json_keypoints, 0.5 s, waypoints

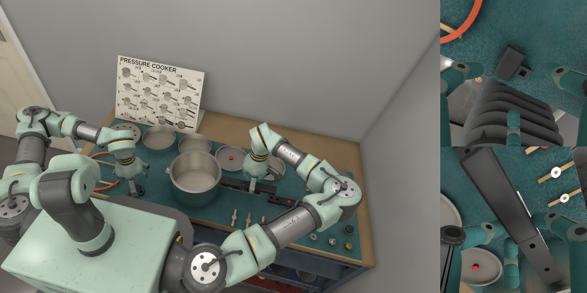R 455 -290 130, -4 -3 -100, -53 85 0, 28, tips 0 -20 144, 30 15 147, -13 3 144. L 355 143 84, 0 0 -100, 86 -50 0, 80, tips 0 48 147, 41 -24 147, -41 -24 146. Base. Camera -120 -245 976, 64 10 -76, 24 -97 7
{"right": {"points": [460.2, -286.6, 249.6, 467.5, -310.4, 129.7, 442.2, -269.4, 129.7], "thumb": [0.0, -19.8, 144.1], "index": [29.7, 14.5, 146.7], "middle": [-13.0, 3.1, 144.3]}, "left": {"points": [355.2, 143.0, 203.8, 398.1, 118.0, 83.7, 311.9, 168.2, 83.9], "thumb": [0.0, 48.0, 147.0], "index": [41.3, -24.2, 146.6], "middle": [-41.5, -23.9, 146.4]}, "base": [0.0, 0.0, 0.000]}

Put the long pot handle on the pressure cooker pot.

{"right": {"points": [460.2, -286.9, 233.7, 463.7, -304.3, 113.9, 446.3, -276.1, 113.8], "thumb": [0.0, -16.8, 142.6], "index": [12.4, 6.9, 141.0], "middle": [-1.9, 7.1, 140.2]}, "left": {"points": [355.1, 143.0, 203.7, 398.3, 117.9, 83.6, 311.4, 168.4, 83.8], "thumb": [0.0, 48.3, 147.0], "index": [41.5, -24.8, 146.7], "middle": [-42.0, -23.6, 146.7]}, "base": [0.0, -0.1, 0.000]}
